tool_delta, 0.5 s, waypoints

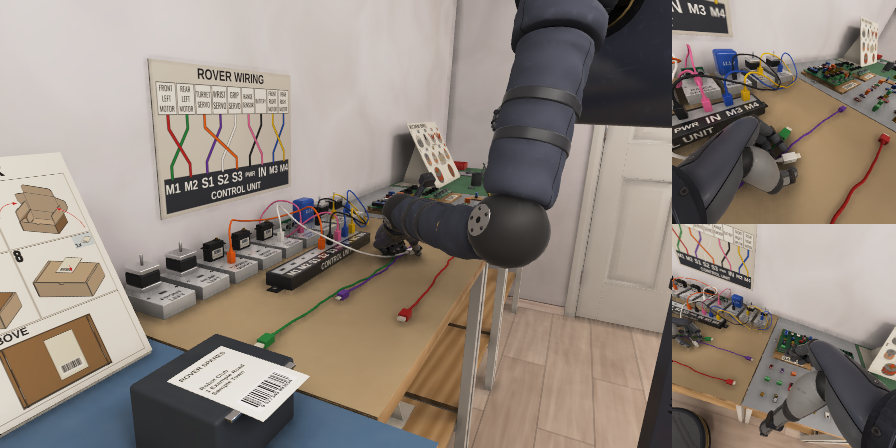R 492 45 1247, -19 94 -28, -84 0 55, 96, tips 15 -12 123, 21 106 124, 4 106 125, -13 107 122, -28 104 102. L 178 321 1001, 55 71 44, 62 0 -78, 15, tips 15 -26 124, 15 -69 125, 7 -43 74, -10 -40 66, -22 -39 59. Base. Camera 335, 0 25 97, 100 -2 0

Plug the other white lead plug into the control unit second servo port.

R500500500 L498497500500500500489t499493500i500509500m500500500r500500500l500500500 B500500500
